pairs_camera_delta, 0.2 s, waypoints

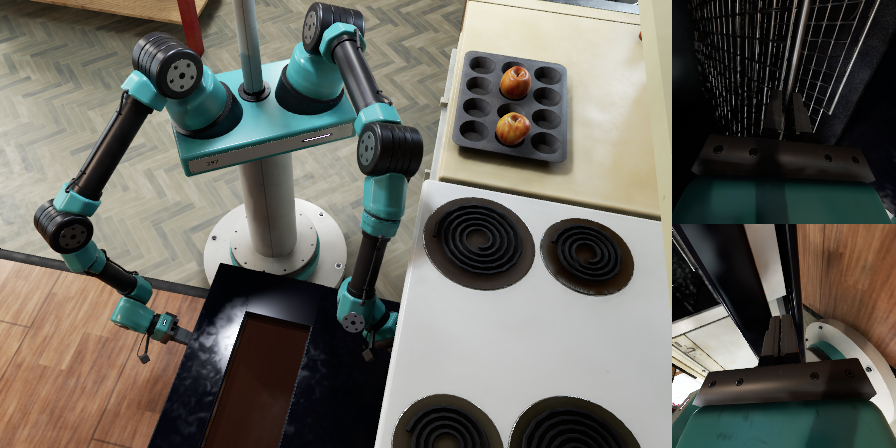R -442 344 1821, 87 42 25, -44 45 78, 0. L 166 310 1466, 63 73 25, -64 32 70, 9. Camera 1987, 2 -58 -82

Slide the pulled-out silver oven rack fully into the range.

R: position x=+2 y=+2 z=+2 rotation rx=+0.6 ry=-0.8 rz=+0.5 grip=+5 | L: position x=+4 y=+2 z=+0 grip=+27
